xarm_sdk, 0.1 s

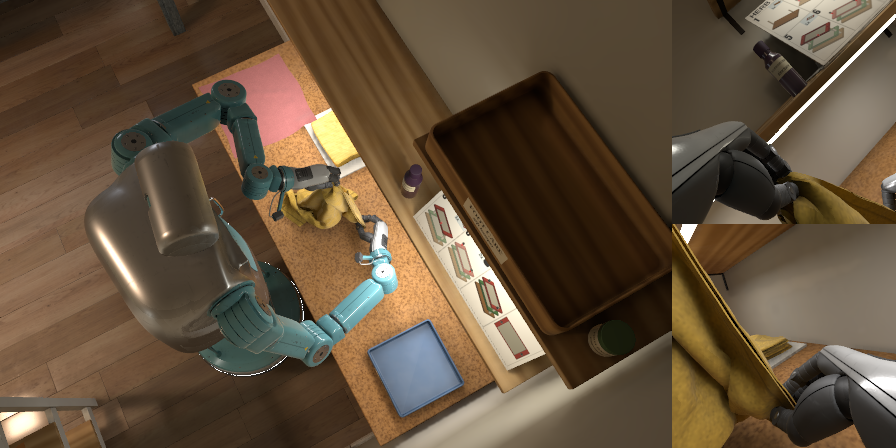R 466 -112 63, -19 80 -57, 95 29 9, 0, tips 15 45 121, 20 57 125, 4 56 123. L 418 -40 312, 44 -14 -88, -84 27 -47, 0, tips 15 -45 122, 20 -57 125, 4 -54 124. Base. Camera 108 -497 1698, 17 25 -95, 81 -59 -1
right.set_servo_cartesian([466.2, -111.9, 63.4, 171.5, -54.7, 113.8])
right.set_gripper_position(0)
right.move_thumb(15.3, 45.0, 120.7)
right.move_index(20.4, 56.7, 124.8)
right.move_middle(3.9, 55.9, 123.5)
left.set_servo_cartesian([418.4, -39.8, 311.6, -152.2, 0.0, -107.9])
left.set_gripper_position(0)
left.move_thumb(15.5, -44.9, 121.8)
left.move_index(19.6, -57.4, 125.0)
left.move_middle(4.3, -54.3, 124.0)
base.move(0.0, 0.0, 0.0)

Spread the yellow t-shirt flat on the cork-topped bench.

right.set_gripper_position(5)
right.move_thumb(17.9, 62.1, 112.5)
right.move_index(19.5, 39.7, 117.7)
right.move_middle(4.1, 49.9, 121.2)
left.set_servo_cartesian([418.4, -39.7, 311.8, -152.2, 0.0, -107.9])
left.move_thumb(18.6, -64.1, 112.3)
left.move_index(19.6, -39.4, 117.1)
left.move_middle(4.8, -47.3, 120.6)
